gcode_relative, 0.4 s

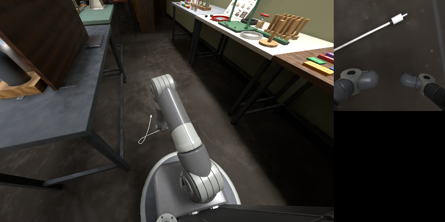R 569 54 144, 18 -10 -98, -24 -97 5, 28, tips 0 -27 158, 30 123 159, 0 24 160, -30 123 158. Base. Camera 15 142 1109, 62 -12 -77, -19 -98 0

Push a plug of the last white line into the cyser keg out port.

G91 G1 X46.7 Y-11.7 Z-35.5 A-2.1 B-3.0 C-27.8 S28.4
